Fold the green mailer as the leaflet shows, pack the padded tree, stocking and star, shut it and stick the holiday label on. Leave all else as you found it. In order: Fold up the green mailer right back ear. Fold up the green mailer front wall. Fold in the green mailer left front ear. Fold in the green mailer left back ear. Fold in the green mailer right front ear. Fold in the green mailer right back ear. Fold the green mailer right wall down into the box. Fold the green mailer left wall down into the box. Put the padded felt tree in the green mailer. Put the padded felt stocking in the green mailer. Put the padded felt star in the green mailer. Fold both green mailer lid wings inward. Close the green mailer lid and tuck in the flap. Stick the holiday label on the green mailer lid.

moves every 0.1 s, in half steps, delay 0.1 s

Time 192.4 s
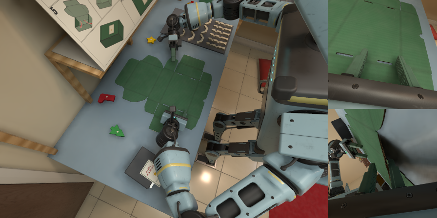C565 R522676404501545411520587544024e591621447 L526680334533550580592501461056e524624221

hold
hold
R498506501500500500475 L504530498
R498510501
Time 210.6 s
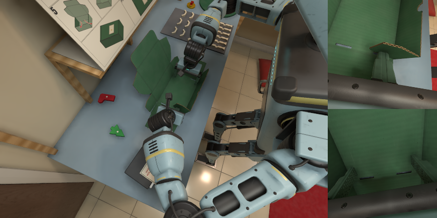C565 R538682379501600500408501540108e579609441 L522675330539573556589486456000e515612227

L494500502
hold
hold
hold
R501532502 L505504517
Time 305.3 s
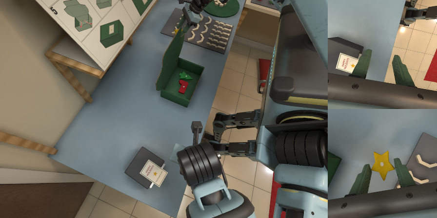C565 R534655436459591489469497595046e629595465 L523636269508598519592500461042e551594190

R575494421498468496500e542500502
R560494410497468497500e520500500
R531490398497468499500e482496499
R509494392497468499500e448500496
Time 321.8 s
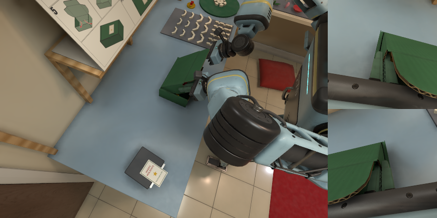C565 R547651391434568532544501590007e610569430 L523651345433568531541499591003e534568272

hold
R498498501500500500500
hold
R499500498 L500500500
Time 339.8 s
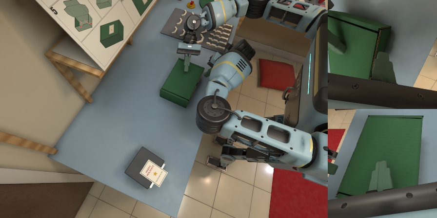C565 R535663378492563423400499509000e612610436 L559662373464591518582540459000e541617296

L490470478e495514480
L476430447e466460456
R502502499511506495500 L450422422
R501480497522516490500 L428446408
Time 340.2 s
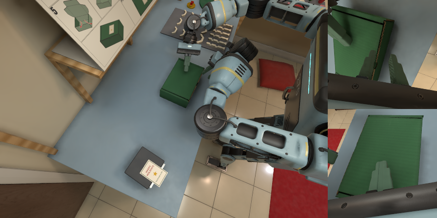C565 R535663379492564423401500510000e612608436 L556653366464591518582541459030e537615287

R505462487526522490500 L415466403
R514460474527524492500 L413474403
R526476461525526493500 L420482403503502507500
R529490458525526493500 L424490403509504515500
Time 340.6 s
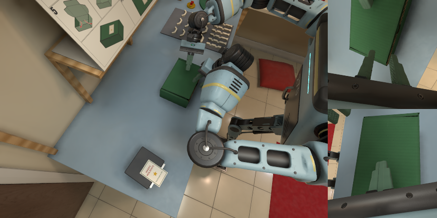C565 R537656374486578439403503526000e613594438 L538645345463591519582541459030e531611261

R530508455523526494500e485426483 L423498406515506524500
R528522456522528496500e474426468 L422502408521508530500
R521532468516520497500e479458474 L424508412522510534500
R509534487e483494483 L426510415523508536500
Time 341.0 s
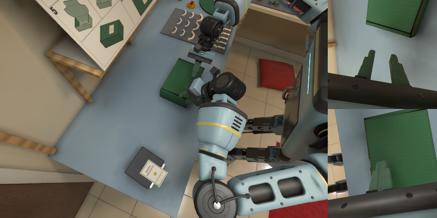C565 R544660365478588458411500545000e610580434 L519645322446577534567564463030e537611228

R504536498e490512493 L434512414523508536500
R501530502e495516498 L448514412520506535500
R501524502e495516498 L468510431515504524500
Re498512501 L486508465508504512500
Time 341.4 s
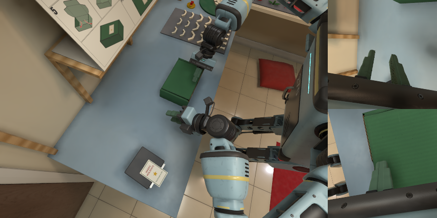C565 R545663364478588458411500546000e609582433 L509647306433558546549582470030e553609203

R499518503 L494504487503502505500
L497502493502500504500
L499502494502500504500
L502502499503502503500e515526493
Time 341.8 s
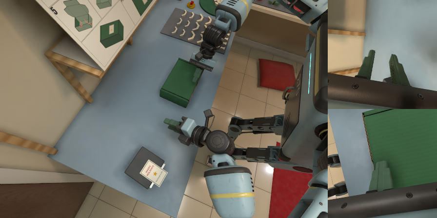C565 R545664364478588457411500546000e609582433 L508648302431553549545585471030e555608199

L501502502e523548492
L499504494501502502500e531552490
L493502481502500504500e537544485
L495504485502500504500e534544488
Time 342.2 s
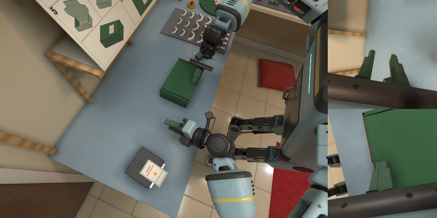C565 R545664364478588457411500546000e609582433 L508648300430551551543586472030e562618197

L499502494502500504500e531546495
L497500495503500505500e532546498
L496502486e537544494
L495504480502498504500e537538494
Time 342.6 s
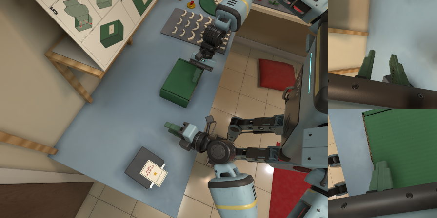C565 R545664364478588457411500546000e609582433 L508648299429548551540588473030e569627196

L495504485e530528493
L496502491502500504500e524520495
L496502491502500504500e523516494
R501516502 L499504487503500503500e530518493
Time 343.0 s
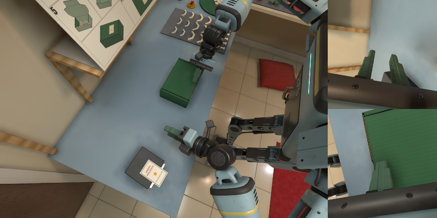C565 R545664364478588457411500546000e609582433 L508648295428546552538589474030e575632195

R501506502 L502504475505502506500e557532489
R501494502 L504506461506502513500e582540486
R501484502 L506508451507500515500e592534484
R499472512504502498500 L506506455506500513500e580522487
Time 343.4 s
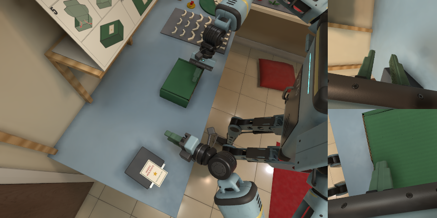C565 R545663364479588458411500546000e609581433 L508650289426539554532592477030e590639192

R489460547509502496500 L503502474503500507500e545510492
R483458583515502491500
R482472603517504490500
R483486611517504490500
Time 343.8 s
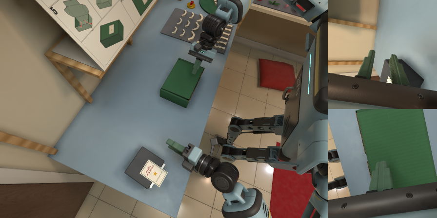C565 R542654380482593467412500548000e613577436 L509650284424534555528594479030e595640191

R486494612517504490500 L502502499
R486496612517504490500e506494504
R488498611519504489500
R486498612519502489500
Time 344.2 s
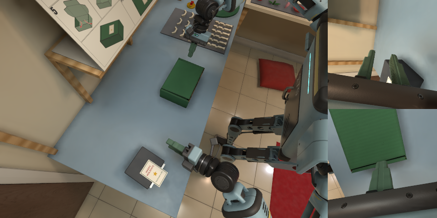C565 R539653404489597480414501550000e615576437 L509650284424535555528594479030e595640191

R486498612520504491500
R488500598516504492500
R495498555509502496500
R499500516504500498500
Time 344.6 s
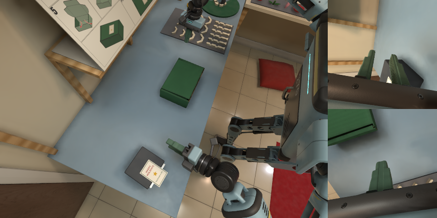C565 R537653423494599490415500552000e613578436 L509650284424535555528594479030e595640191

hold
hold
hold
hold
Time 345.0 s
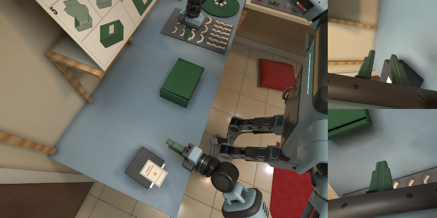C565 R537653423495599491414500552000e613578436 L509650284424535555528594479030e595640191

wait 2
B499501500
B497506502
B492513505
B487521509
B483527511
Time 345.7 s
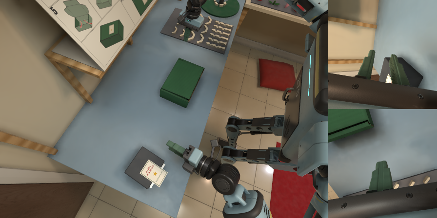C565 R536653416495599490414500551000e612578430 L510650277423535554528594480030e598640185

L502500495 B481530512
B480531512
B482529512
B484525510
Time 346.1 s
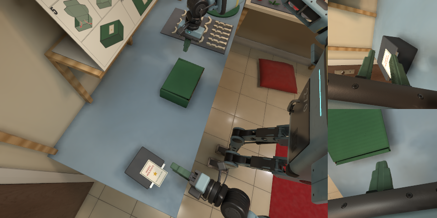C565 R534653398495599491412500548000e610578413 L513650258422535552529594481030e605640167

B488519508
B493512505
L500500504500500500500
hold
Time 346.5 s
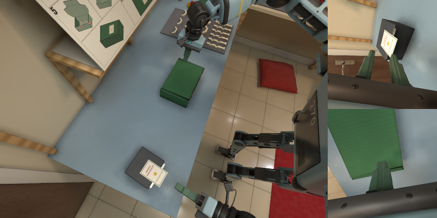C565 R533652387495599491411500546000e609578405 L515650246421534550529594482030e608640159

hold
hold
hold
hold
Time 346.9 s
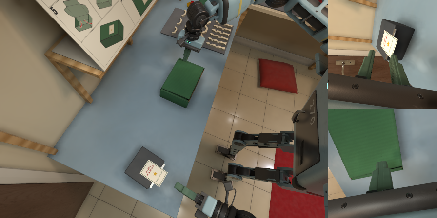C565 R533653388495599491411500546000e609578406 L515650247421534550529594482030e608640160

hold
L489526498e509524513
L475552497e513544529
L467554502500502500500e505548536
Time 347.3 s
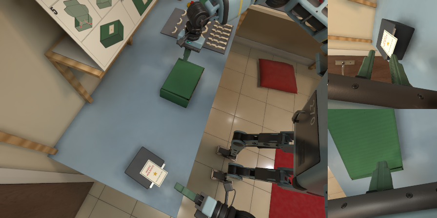C565 R533653388495599490411500546000e609578406 L514654246421535550529594481030e609645163

L463540510e491542538
L463528516e483538539
L467516519e480534538
L473510519e482526532
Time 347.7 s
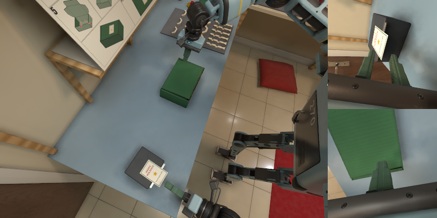C565 R533653388495599491411500546000e609578406 L505662249421534551529594481030e606653171

L480510514500502500500e486520525
L488504509e492510514
Le497504503
L500498500
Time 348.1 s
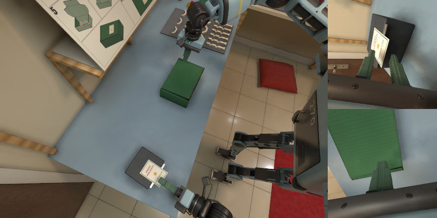C565 R533653388495599491411500546000e609578406 L502663252421534551528594481030e604656175

hold
hold
hold
L500500500500500500470
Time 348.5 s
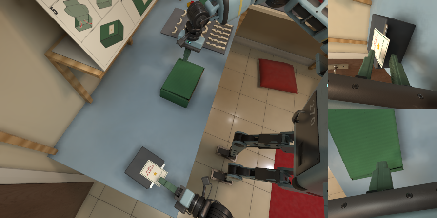C565 R533653388495599491411500546000e609578406 L502663252421534551529594481030e604656175

hold
hold
hold
hold
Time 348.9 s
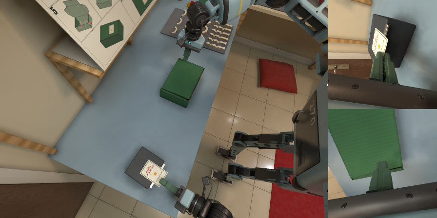C565 R534653388495599490411500546000e609578406 L502662252421533552527595482000e604656175

hold
hold
hold
R496500500 L502468499496498491500
R490500497500498500500 L502426506492498484500
